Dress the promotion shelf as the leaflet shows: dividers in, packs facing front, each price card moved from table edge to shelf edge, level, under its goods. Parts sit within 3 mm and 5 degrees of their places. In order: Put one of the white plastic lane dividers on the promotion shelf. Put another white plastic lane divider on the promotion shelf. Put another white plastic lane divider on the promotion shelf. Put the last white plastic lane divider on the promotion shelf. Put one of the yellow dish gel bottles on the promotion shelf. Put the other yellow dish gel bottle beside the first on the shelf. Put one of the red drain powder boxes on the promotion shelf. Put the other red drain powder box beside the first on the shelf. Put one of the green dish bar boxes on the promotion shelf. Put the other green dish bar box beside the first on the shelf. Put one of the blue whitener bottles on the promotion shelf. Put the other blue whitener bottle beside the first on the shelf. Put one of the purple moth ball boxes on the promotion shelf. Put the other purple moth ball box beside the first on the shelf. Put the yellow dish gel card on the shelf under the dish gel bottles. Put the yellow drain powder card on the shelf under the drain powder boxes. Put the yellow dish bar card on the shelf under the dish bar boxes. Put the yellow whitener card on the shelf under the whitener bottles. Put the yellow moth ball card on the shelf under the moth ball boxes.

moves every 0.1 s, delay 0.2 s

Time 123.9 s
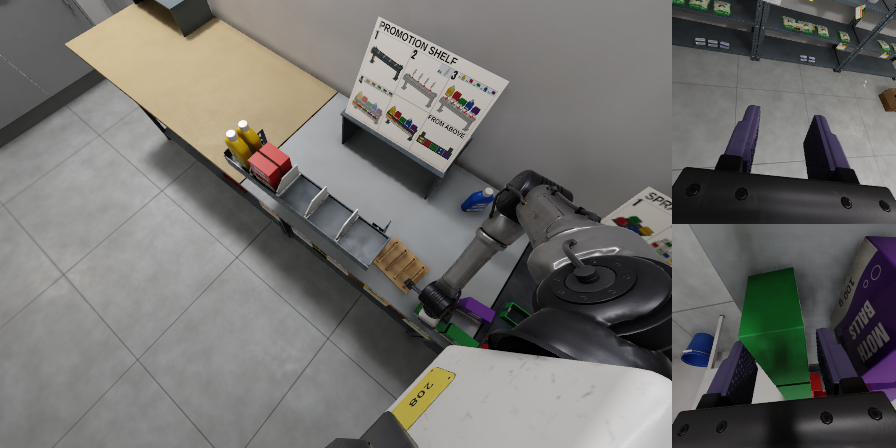C569 R579733261524595480563500578058e601628313 L359631106429546447435487575044e429546096 E460569

R500500500500500500460
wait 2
R500498500
R500492500
R500485500
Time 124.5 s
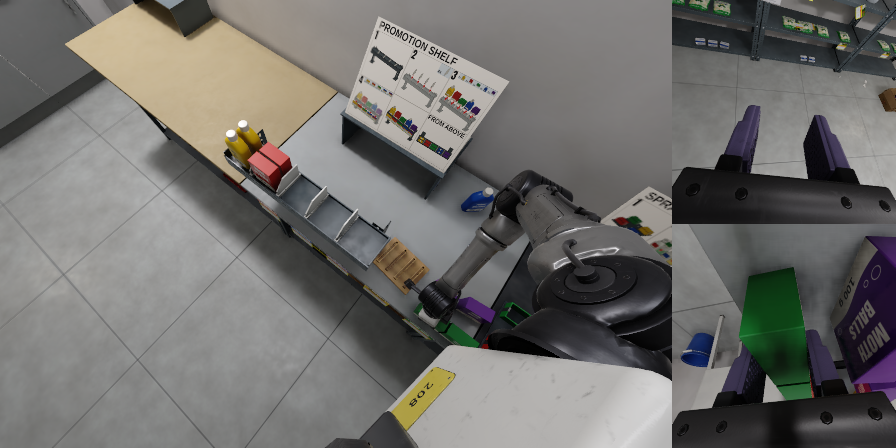C569 R579733260524595480563500578040e601628313 L359631106429546447435487575044e429546096 E460569

R500482501
R499480502
R498477502
R498474502
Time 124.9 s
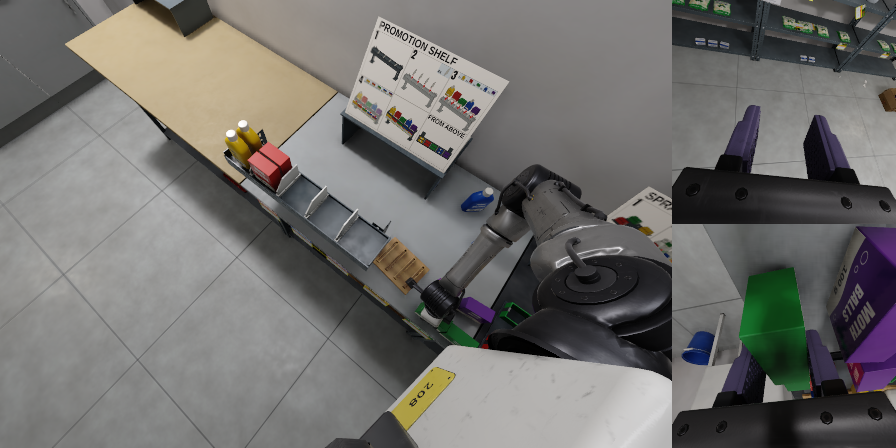C569 R579728260524595480563500578039e603625314 L359631106429546447435487575044e429546096 E460569

R497471503
R495466505
R491458509
R488452512
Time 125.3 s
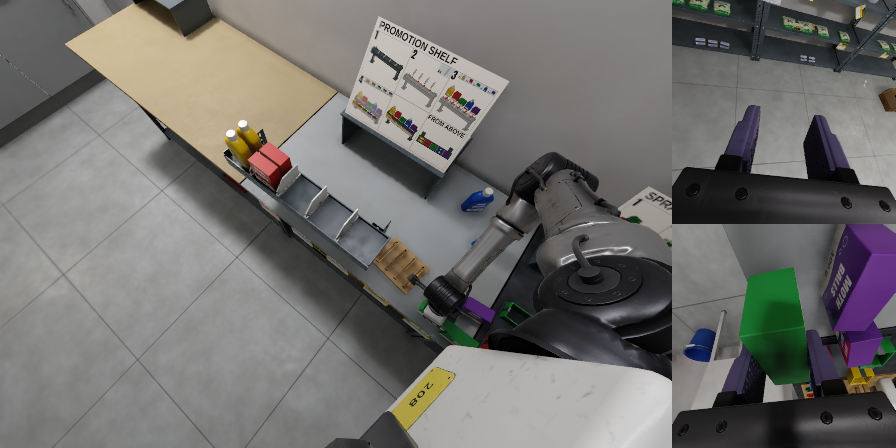C569 R577715262524595480563500578039e607619317 L359631106429546447435487575044e429546096 E460569

R483450516
R480453519
R476456522
R472460525
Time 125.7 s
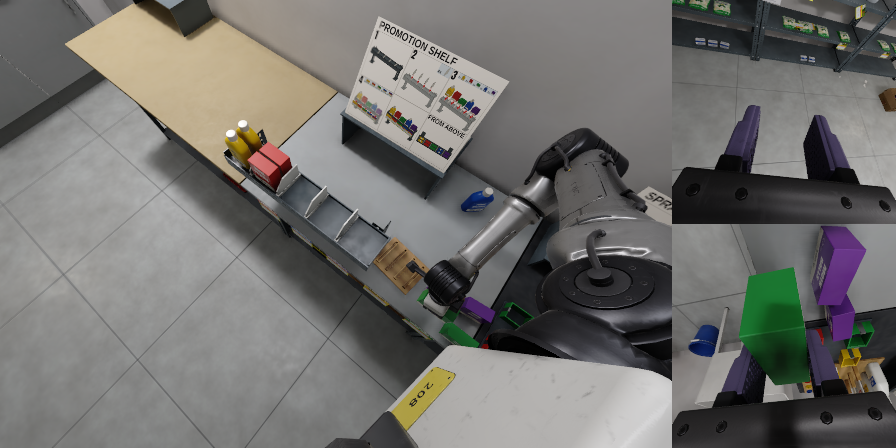C569 R572698266524595480563500578039e611608322 L359631106429546447435487575044e429546096 E460569

R469464529e490482514
R467468531
R464472533
R463476534
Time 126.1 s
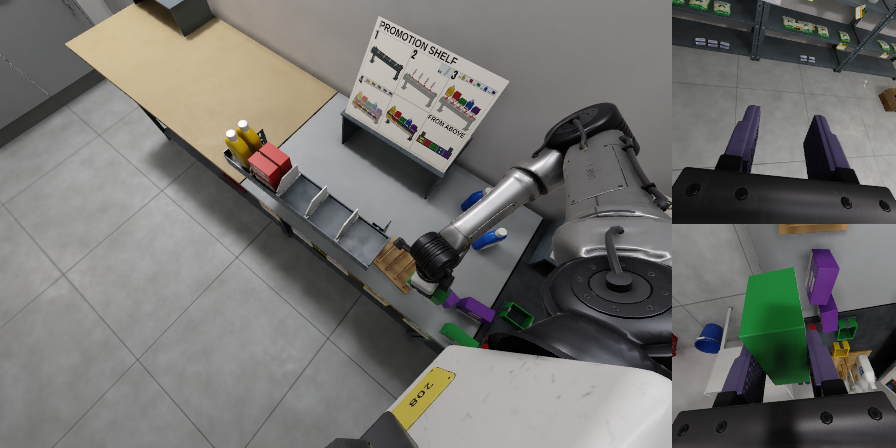C569 R559678278524595480563501578039e610599327 L359631106429546447435487575044e429546096 E460569

R462480536501500500500
R461483536
R460486537
R459489537
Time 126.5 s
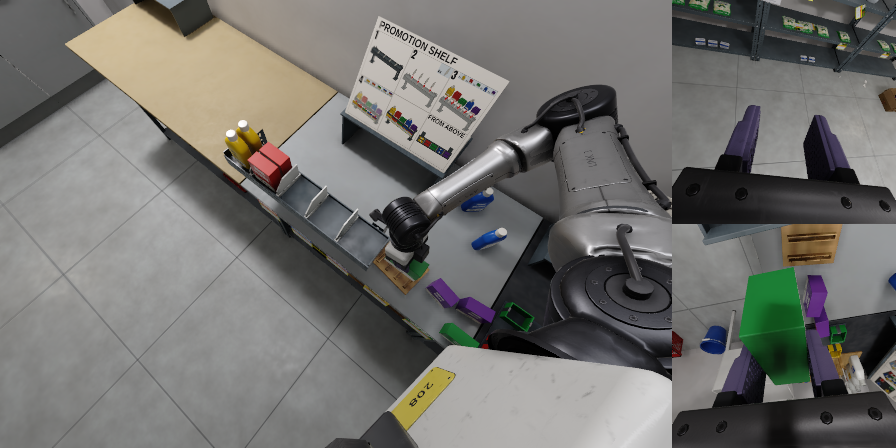C569 R543669293524595480563500578039e603595332 L359631106429546447435487575044e429546096 E460569

R460491537e469495512
R461492536
R463493535
R465494533
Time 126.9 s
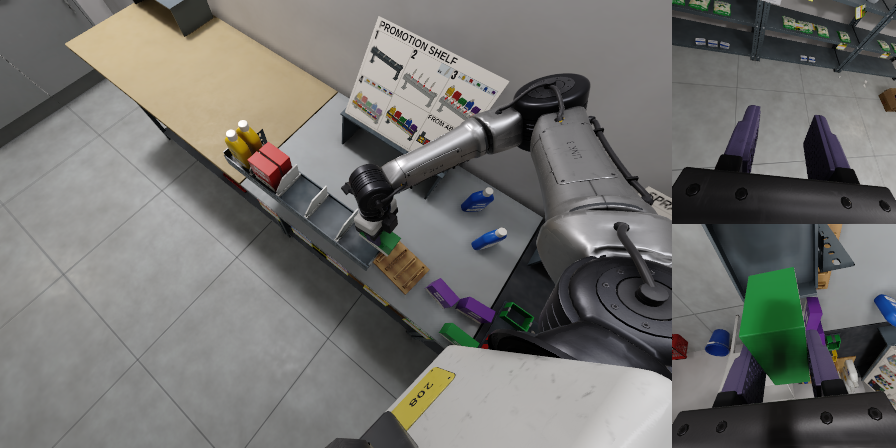C569 R526664309524595480563500578039e591593338 L359631106429546447435487575044e429546096 E460569

R463494534
R461493536
R459492537500500500500
R460493537
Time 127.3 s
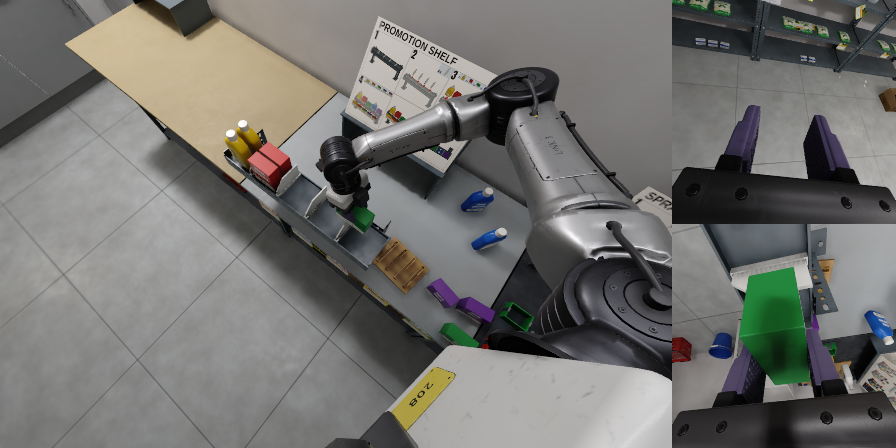C569 R510662323524595480563500578039e578593341 L359631106429546447435487575044e429546096 E460569

R459495538
R460498538
R459502538
R462508534
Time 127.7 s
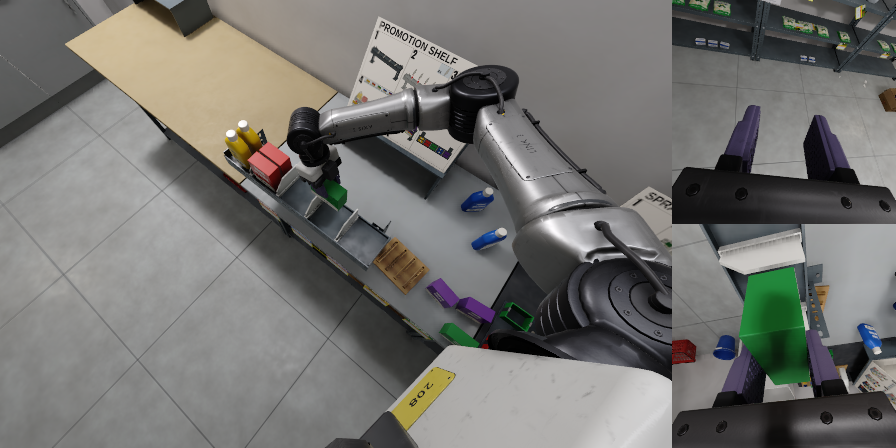C569 R493660339524595480563501578039e562593342 L359631106429546447435487575044e429546096 E460569

R470516527
R481523519
R491530510
R497532504
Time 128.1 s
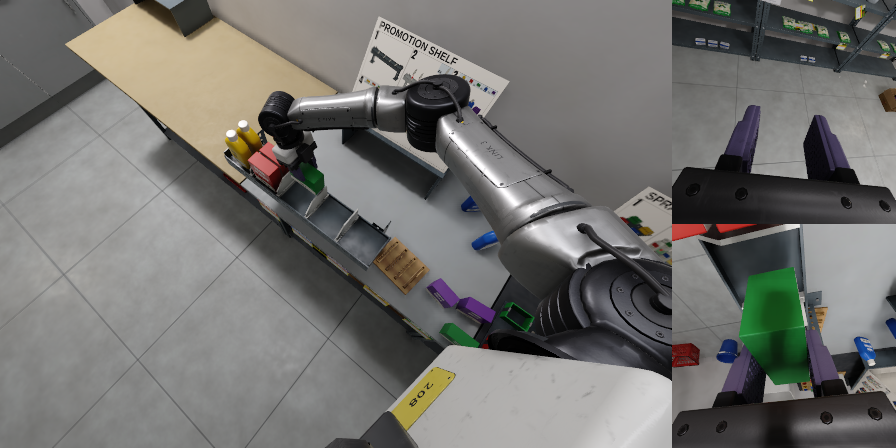C569 R478664352524595480563501578039e543595339 L359631106429546447435487575044e429546096 E460569

R500528501
R500520500
R500509500
hold
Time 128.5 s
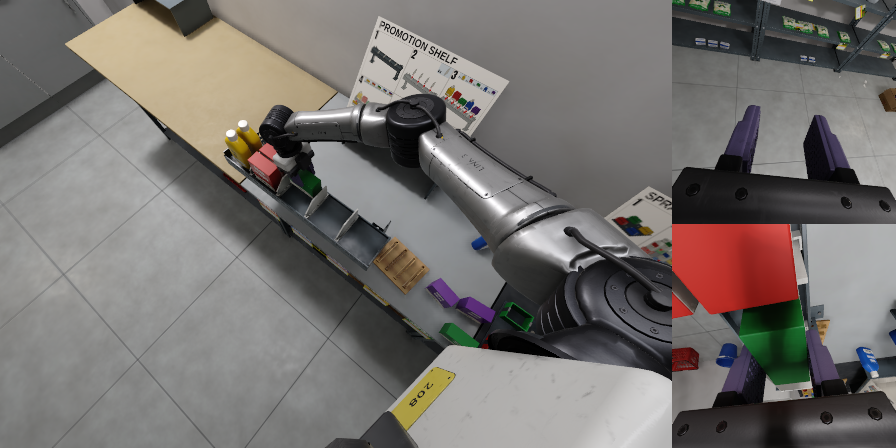C569 R477676354524595480563501578039e536601334 L359631106429546447435487575044e429546096 E460569

hold
hold
R500500500
R500502500
R500504499499500500500
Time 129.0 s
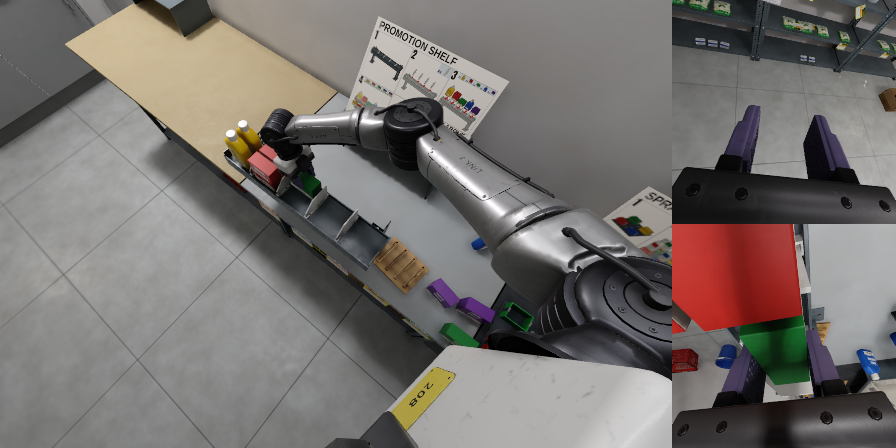C569 R477678354524595481563500578039e535602334 L359631106429546447435487575044e429546096 E460569

R500505499
R500505500
R500505500
R500505500
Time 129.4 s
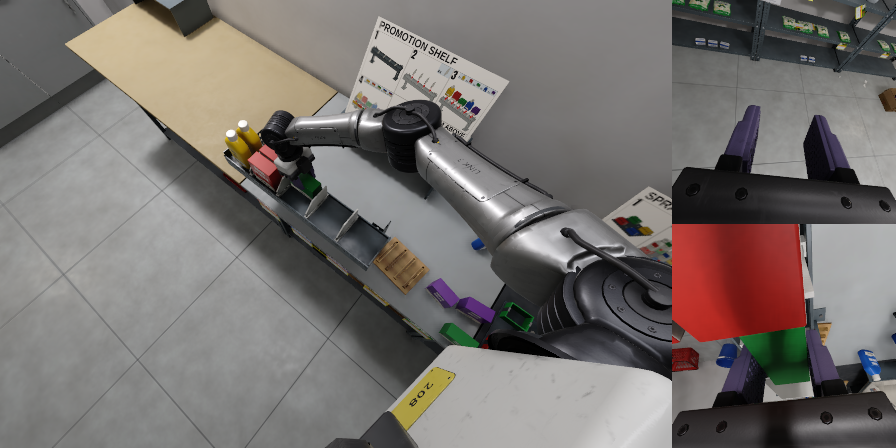C569 R477679353523595480563501578039e535603333 L359631106429546447435487575044e429546096 E460569

R500505500
R500505500
hold
hold
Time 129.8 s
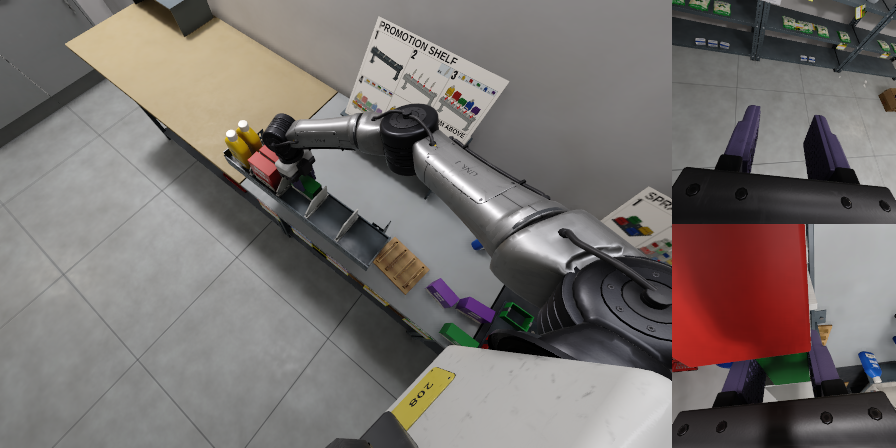C569 R477682353523595480563501578039e534605332 L359631106429546447435487575044e429546096 E460569

hold
R501501500500500500526
hold
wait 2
R500501500
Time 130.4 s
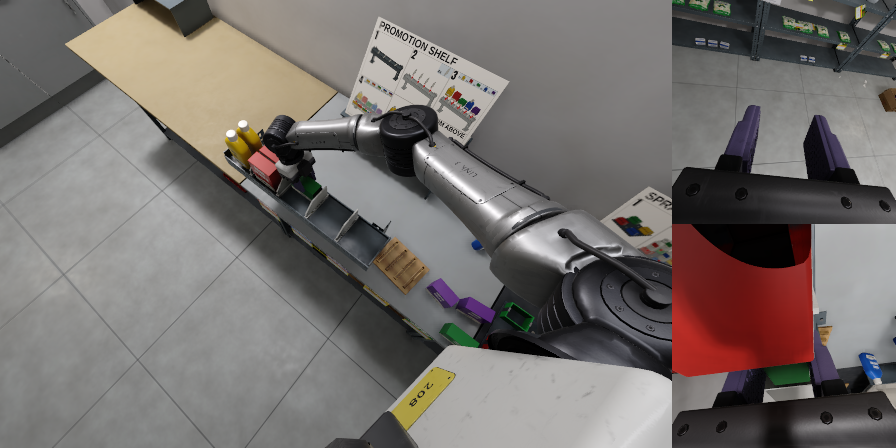C569 R477683353523595480563501578039e534605332 L359631106429546447435487575044e429546096 E460569

hold
hold
hold
R500496500
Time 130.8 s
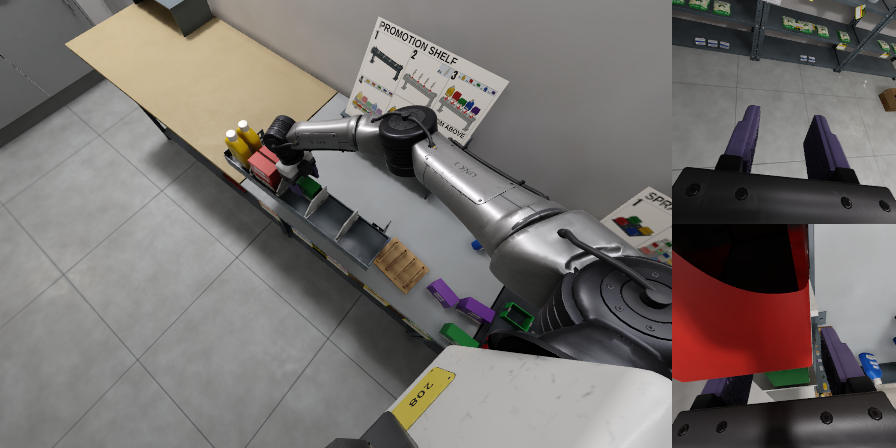C569 R477683353523595480563501578065e534605332 L359631106429546447435487575044e429546096 E460569

R500488500
R500477501
R500467501
R500459501
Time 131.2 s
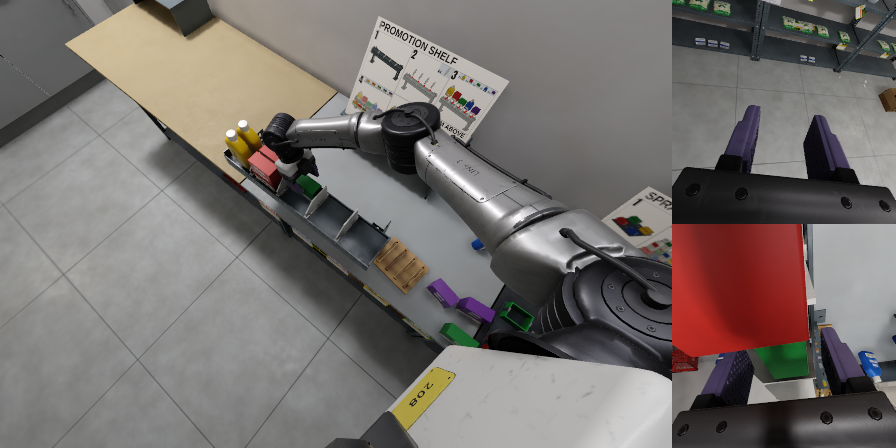C569 R477680353523595480563501578065e535604333 L359631106429546447435487575044e429546096 E460569

R500455500
R500454500
R500456500
R500464500
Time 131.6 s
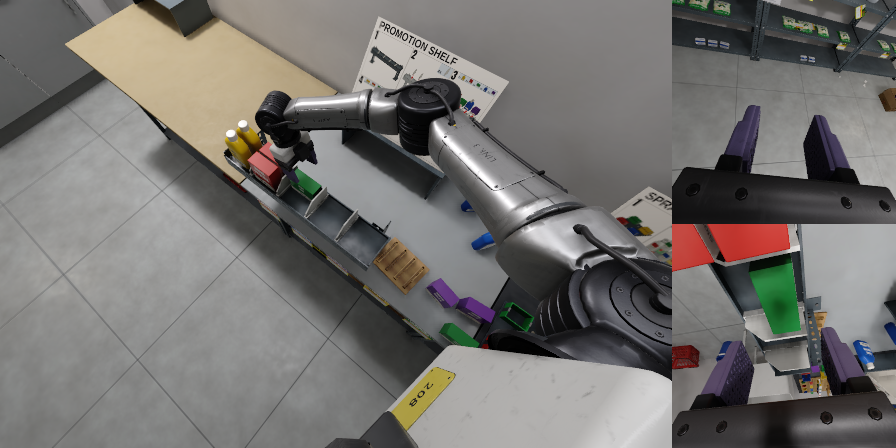C569 R477662353523595480563501578065e540596337 L359631106429546447435487575044e429546096 E460569

R500475500
R500486499
hold
R500499500
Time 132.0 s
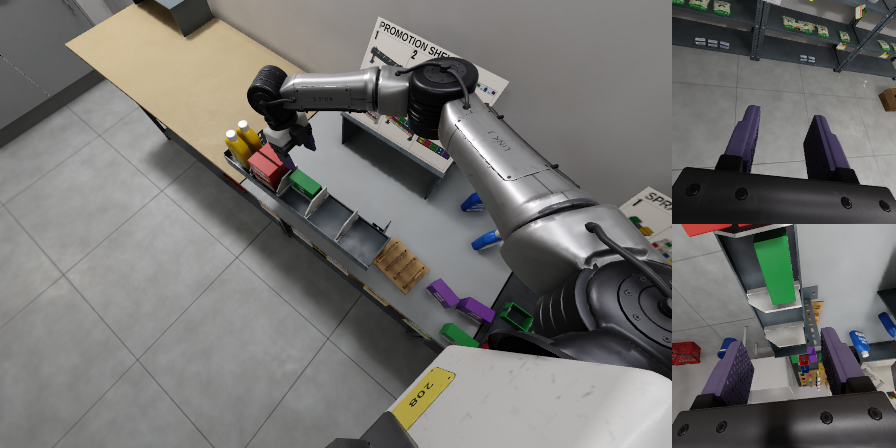C569 R477649353523595480563501578065e543588340 L359631106429546447435487575044e429546096 E460569

hold
hold
B500500498
B500500492
B500500482
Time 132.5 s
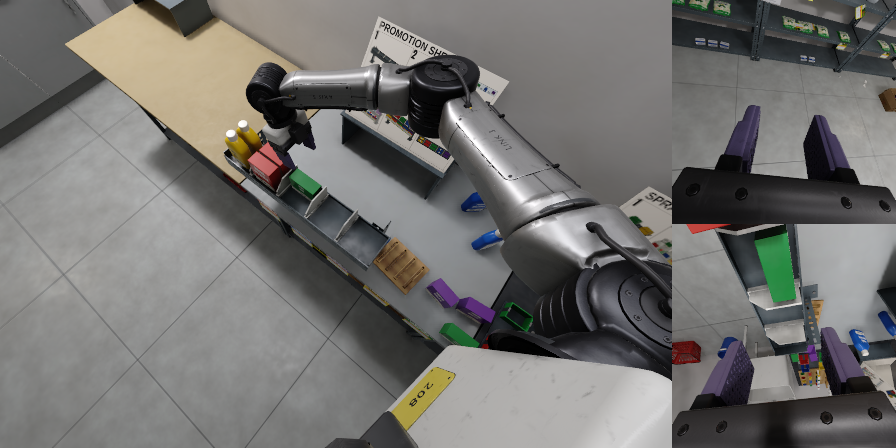C569 R477648353523595480563501578065e543588341 L359631106429546447435487575044e429546096 E460569

B500500472
B500500463
B500500455
B500500447
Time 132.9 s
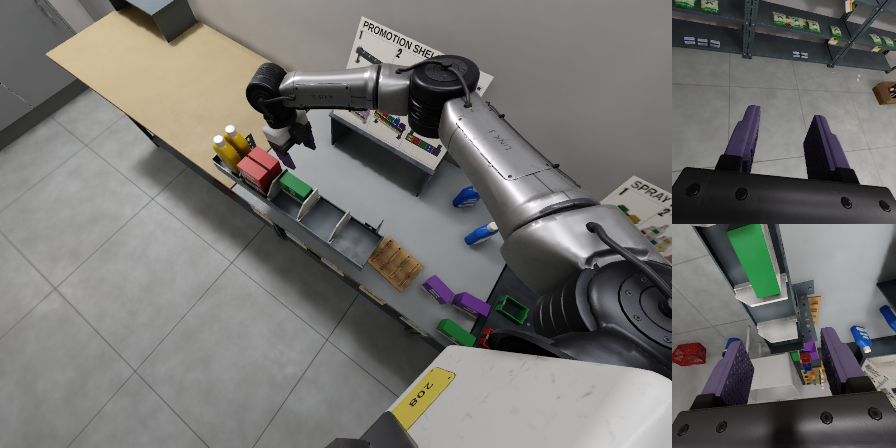C569 R477648353523595480563501578065e541588341 L359631106429546447435487575044e431546095 E460569

B500500440
B500500433
B500500427
B500500423
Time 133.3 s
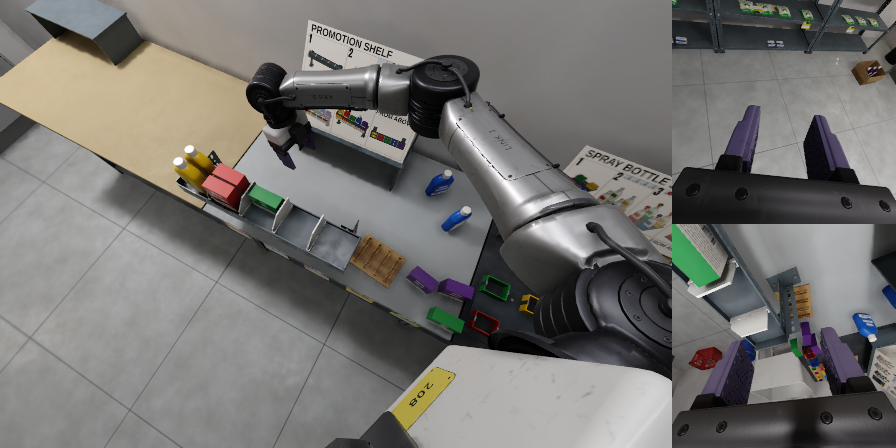C569 R477648353523595480563501578065e543588341 L359631106429546447435487575044e429546096 E460569

B500500421
B500500418
B500500417
B500500417
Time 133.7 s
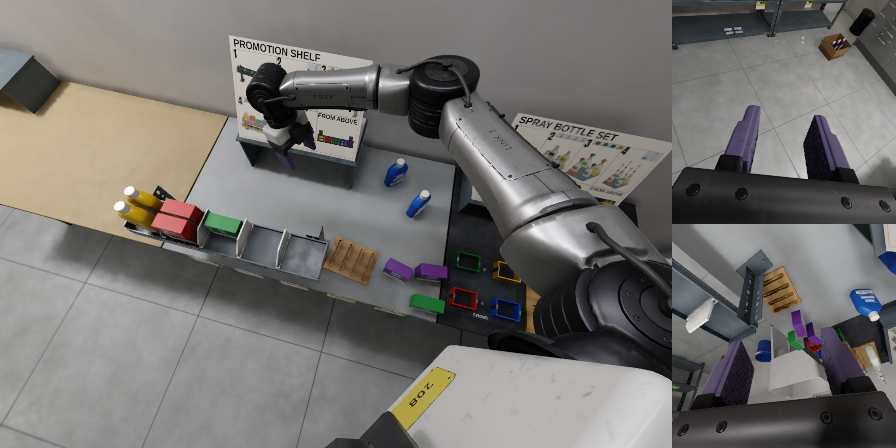C569 R477648353523595480563501578065e543588341 L359631106429546447435487575044e429546096 E460569

B500500419
B500500421
B500500424
B500500429
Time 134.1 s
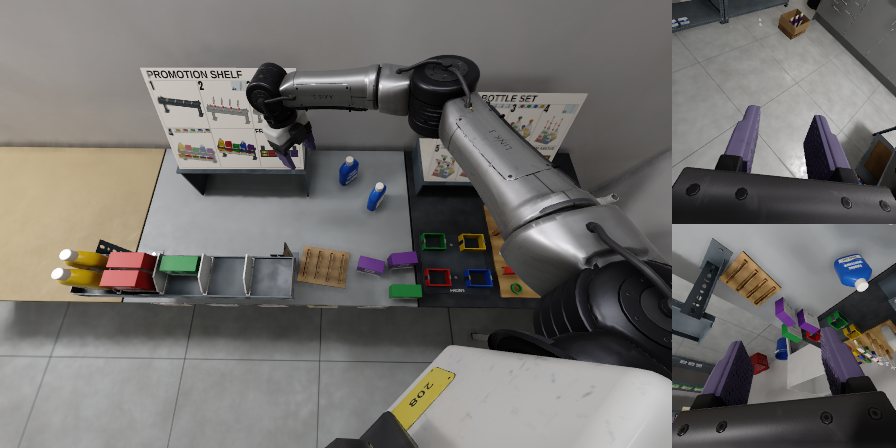C569 R477648353523595480563501578065e539588341 L359631106429546447435487575044e432546093 E460569

B500500434
B500500440
B500500447
B500500456
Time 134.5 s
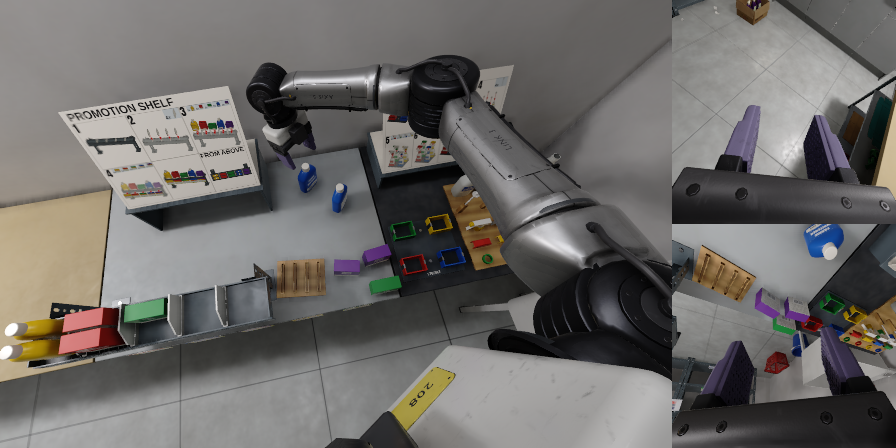C569 R477648353523595480563501578065e540588341 L359631106429546447435487575044e432546094 E460569

B500500465
B500500474
B500500483
B500500492
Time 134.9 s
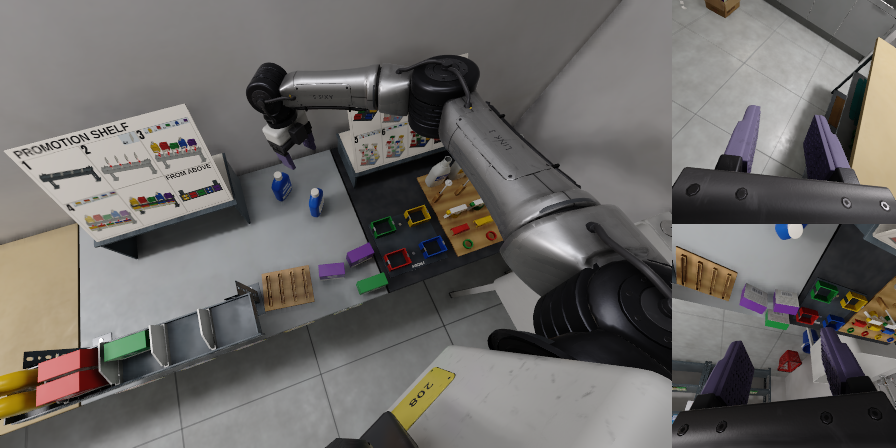C569 R477648353523595480563501578065e543588341 L359631106429546447435487575044e429546096 E460569

hold
hold
R505505494500501500500
R511511487500503500500
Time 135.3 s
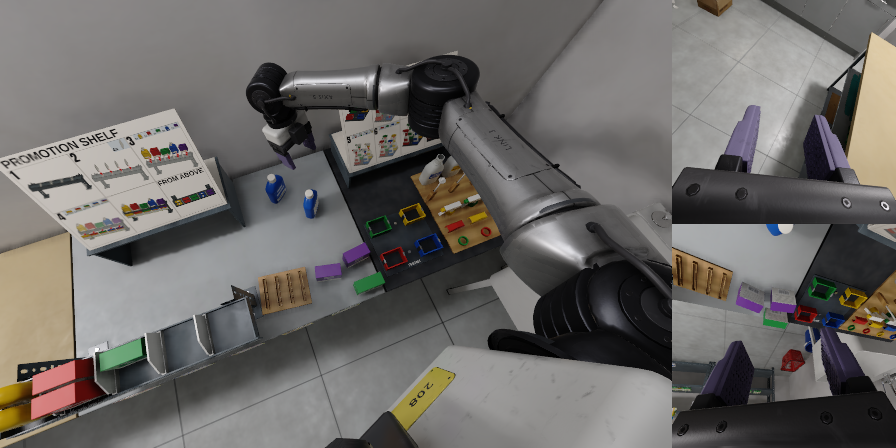C569 R477648353523595480563501578065e543588341 L359631106429546447435487575044e429546096 E460569

R518520479498508498500
R520526474497513497500
R520526474496517497500
R517522477496519497500
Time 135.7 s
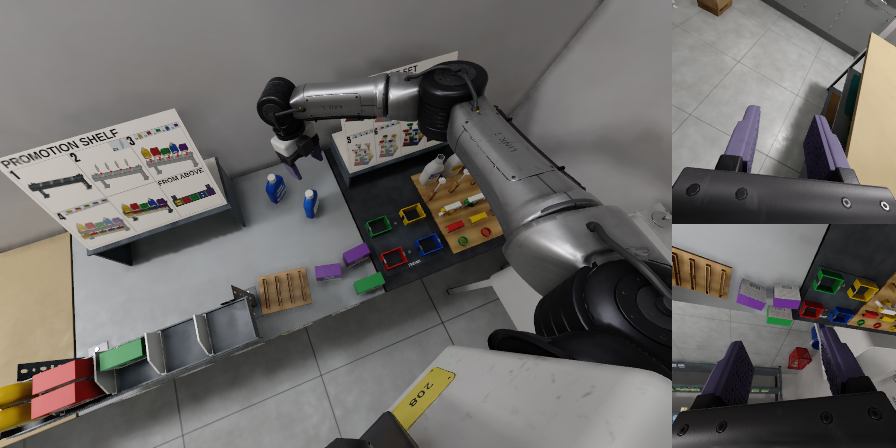C569 R482654347523594477569501572065e548590341 L359631106429546447435487575044e429546096 E460569

R515520480496519497500
R514520481496519498500
R514519480495519498500
R515519481495519498500
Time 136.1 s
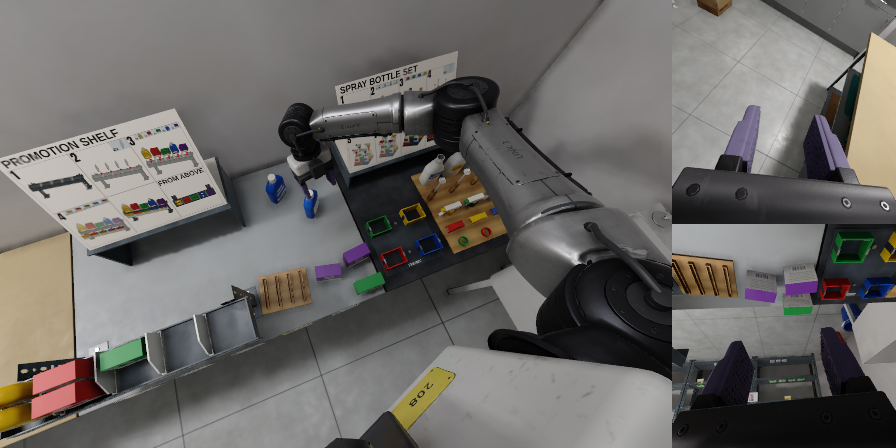C569 R489664337520592466586500551065e557597340 L359631106429546447435487575044e429546096 E460569

R514519481495519498500
R514519481495519499500
R513519481495519499500
R514519480494519500500
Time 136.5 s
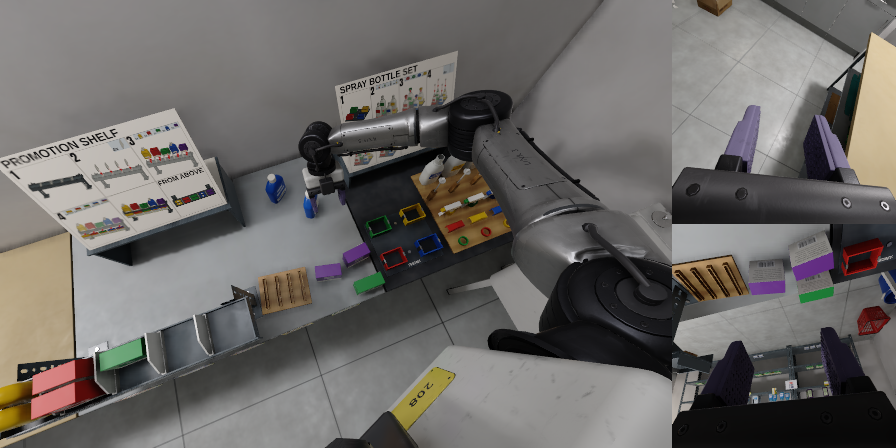C569 R495672329511589455597500525065e565602338 L359631106429546447435487575044e429546096 E460569

R513519481494519500500
R513519481495519500500
R513519482495519501500
R514519482495519501500
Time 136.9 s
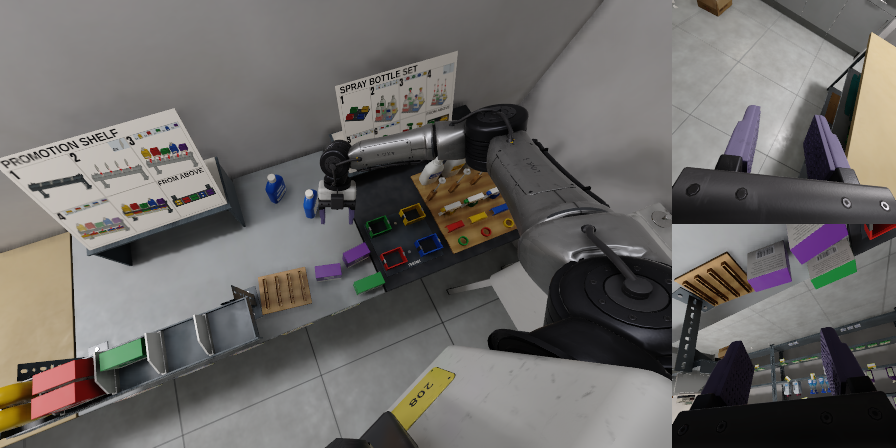C569 R501680321498585447600500497065e575607336 L359631106429546447435487575044e429546096 E460569

R513519482495519501500
R512518482495519502500
R513519482495519502500
R513519482495519502500e522505490
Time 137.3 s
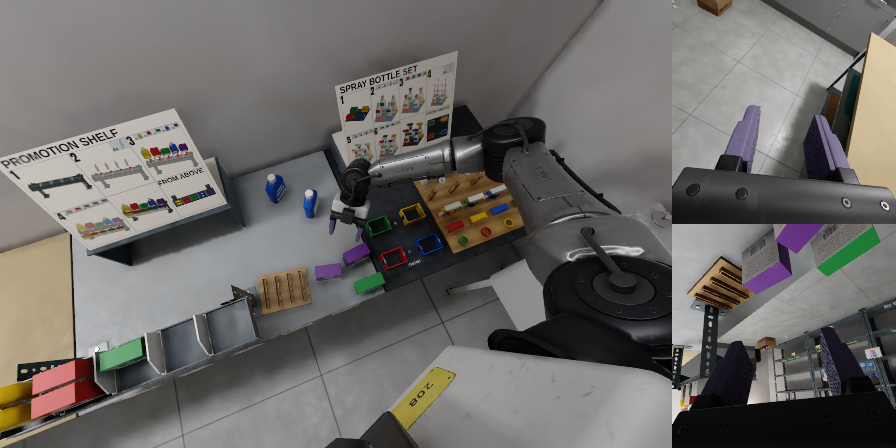C569 R507688313481581444595500469065e585611332 L359631106429546447435487575044e429546096 E460569

R513519482495519503500e521504489
R513518483496519503500
R513519483496519503500
R512519482496519504500
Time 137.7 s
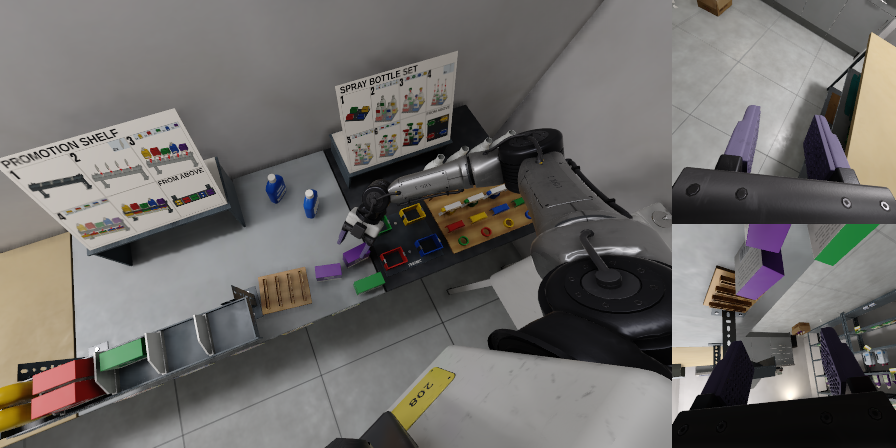C569 R512696306463576446583500444065e595614327 L359631106429546447435487575044e429546096 E460569

R513519483496519504500
R514519484497519504500
R513519483497519505500
R514522481497518505500
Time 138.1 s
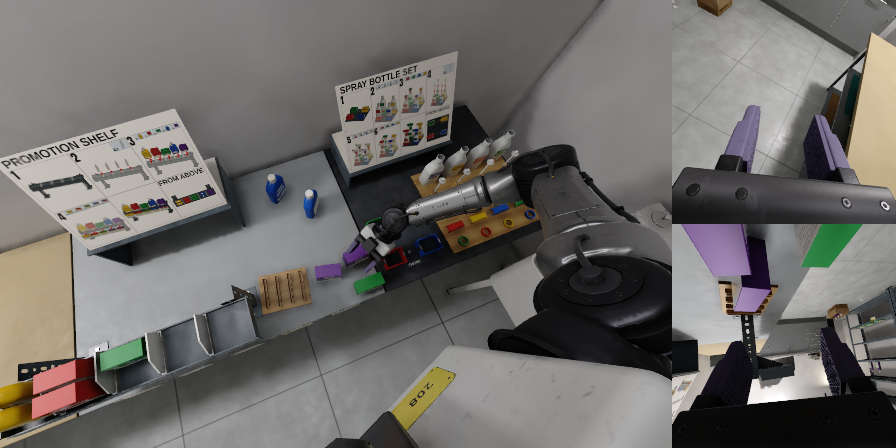C569 R518705298445570455563500423065e603617321 L359631106429546447435487575044e429546096 E460569

R516528479498517504500
R517532479499514503500
R514530484499509502500
R509523491
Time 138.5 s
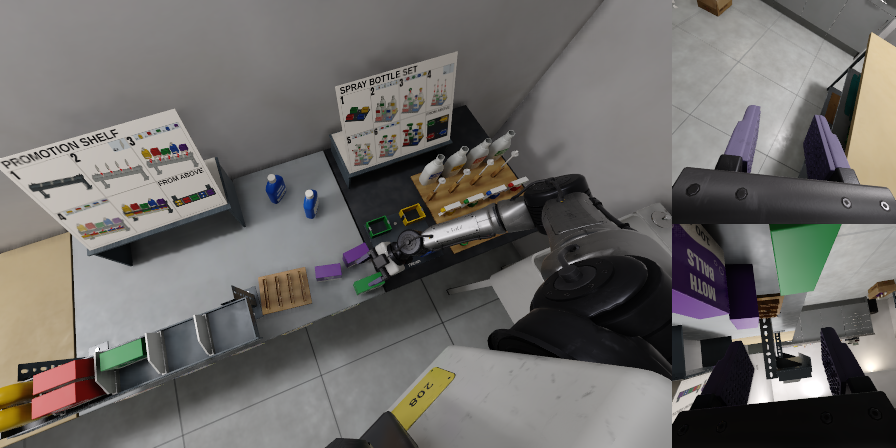C569 R523713292432566467544500410065e611624309 L359631106429546447435487575044e429546096 E460569

R503512498
hold
hold
hold
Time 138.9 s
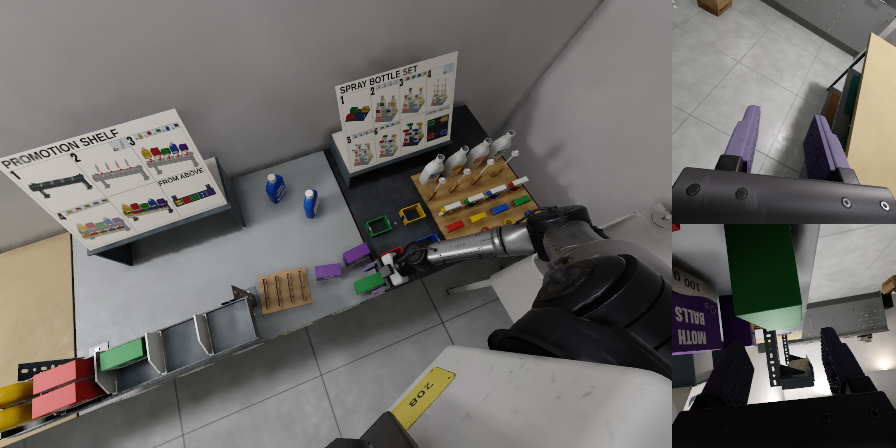C569 R527723287429564472537500407065e615632297 L359631106429546447435487575044e429546096 E460569

R500507501500501500500
R500514501
R500517499499501499500
R500516500
R500515501
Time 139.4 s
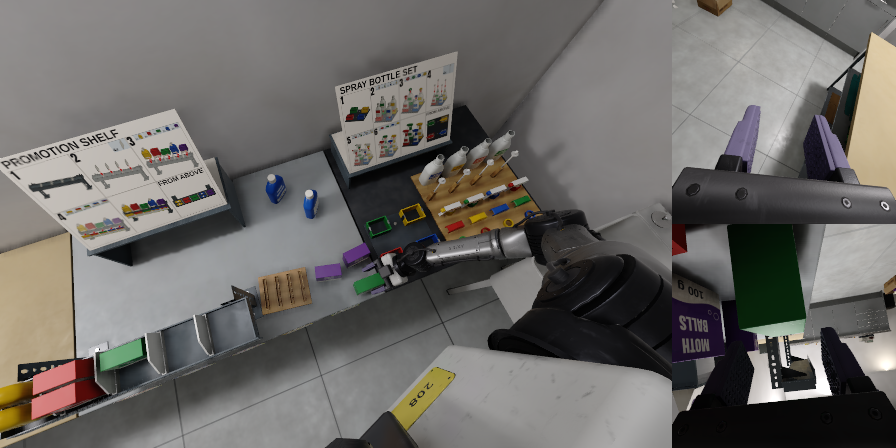C569 R527726287428564472536500407065e614634294 L359631106429546447435487575044e429546096 E460569

R500512499
R500507499
hold
R501500501
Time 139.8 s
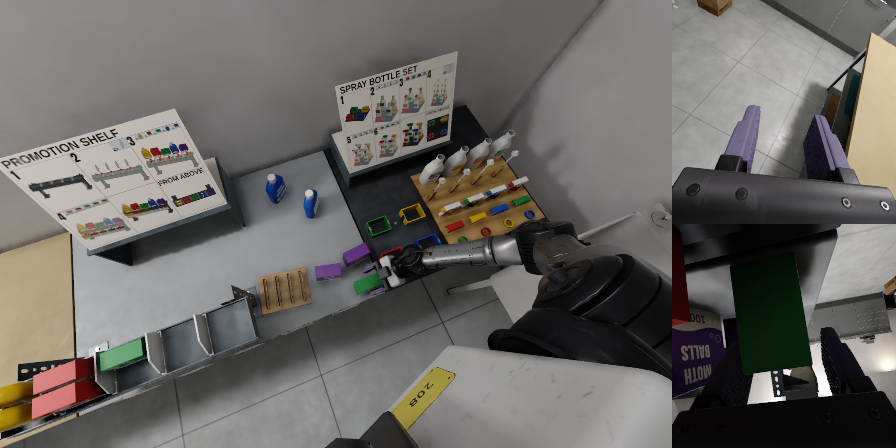C569 R527732287429564472536499407065e611639291 L359631106429546447435487575044e429546096 E460569

hold
hold
hold
R500500500500500500460
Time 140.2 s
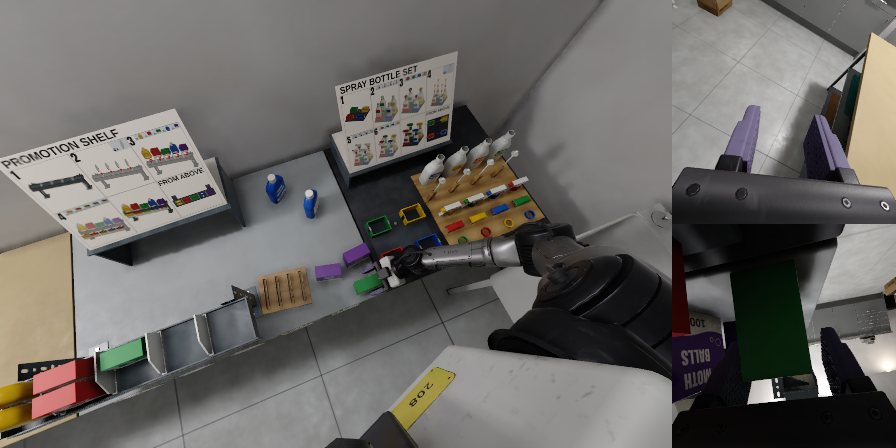C569 R527733287429564472536499407065e610639290 L359631106429546447435487575044e429546096 E460569

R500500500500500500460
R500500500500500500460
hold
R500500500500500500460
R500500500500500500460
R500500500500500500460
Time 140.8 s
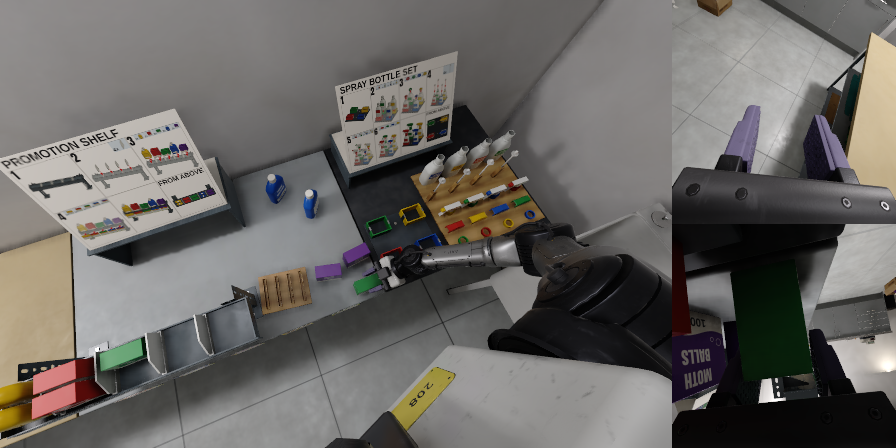C569 R527733287429564472536499407042e610639290 L359631106429546447435487575044e429546096 E460569

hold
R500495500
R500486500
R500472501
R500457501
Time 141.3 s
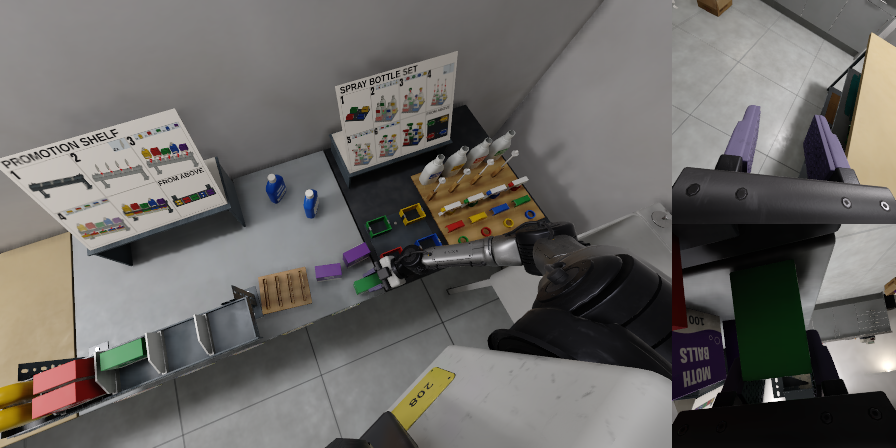C569 R527731287429565472535499407040e611638291 L359631106429546447435487575044e429546096 E460569

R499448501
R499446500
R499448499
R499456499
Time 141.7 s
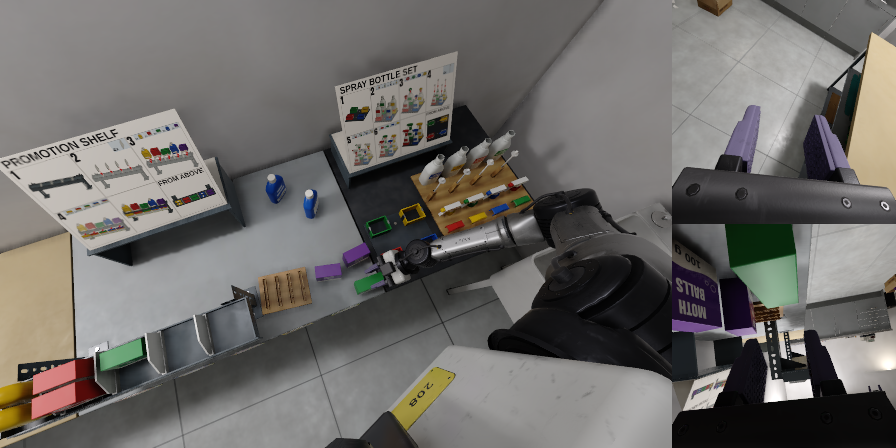C569 R527713287429565473535499406034e616626302 L359631106429546447435487575044e429546096 E460569

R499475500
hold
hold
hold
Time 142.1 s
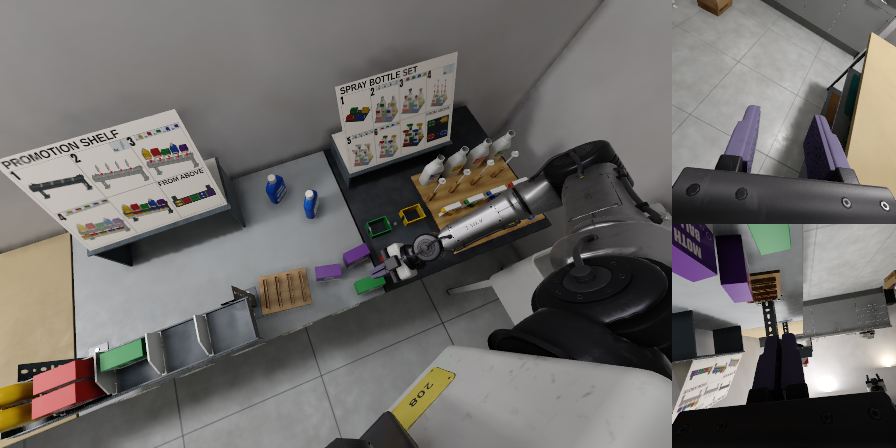C569 R527698287429565473535499406000e615611317 L359631106429546447435487575044e429546096 E460569

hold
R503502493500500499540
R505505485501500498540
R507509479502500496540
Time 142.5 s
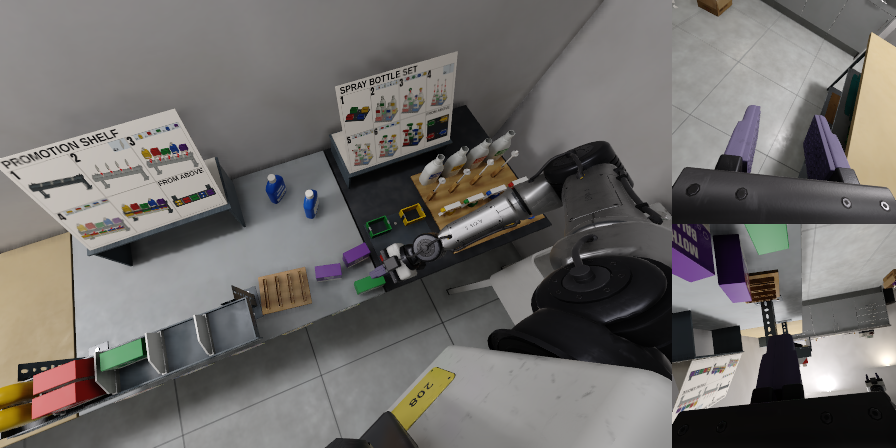C569 R527699287429565472535499407000e615611317 L359631106429546447435487575044e429546096 E460569

R510513476503500493540e475502515
R512516473503500491540e475507511
R515523468504500489540e471515507
R515528466505500489538e468522502
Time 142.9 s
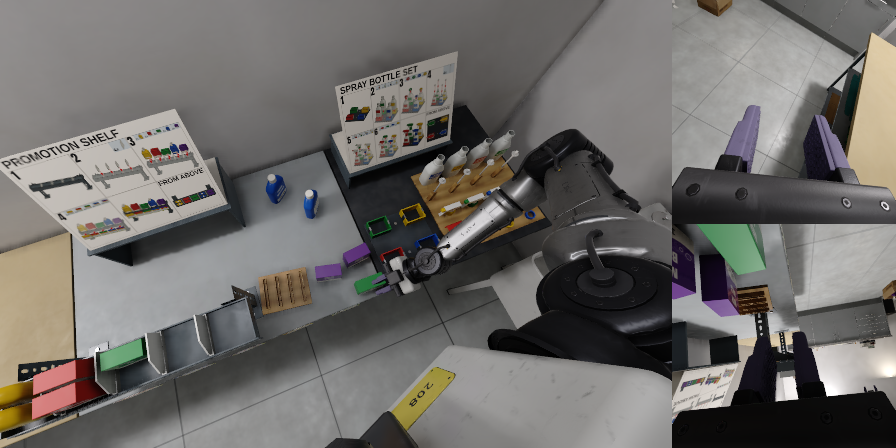C569 R531703278434571475535499406024e607610323 L359631106429546447435487575044e429546096 E460569

R512534472504500491500e474526494
R508535482503500494500e482526489
R504529492501500496500e490520489
R502520498e496512492
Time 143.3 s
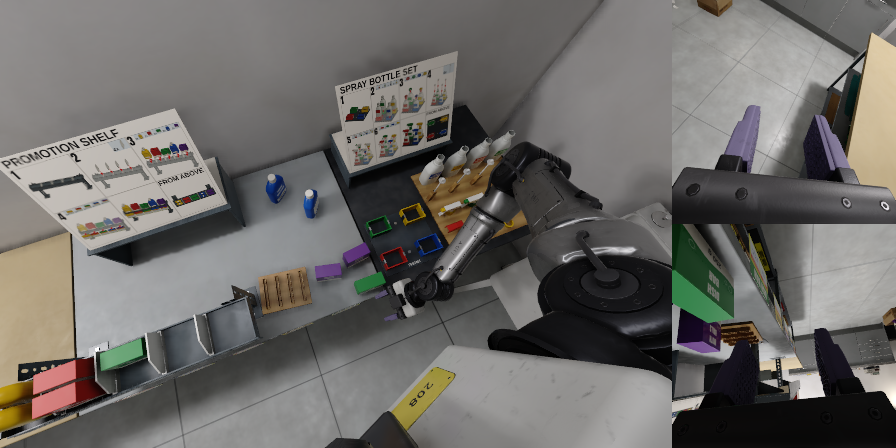C569 R537716266445581479535500406060e596619323 L359631106429546447435487575044e429546096 E460569

R500510501e498505496
Re499502499
hold
hold
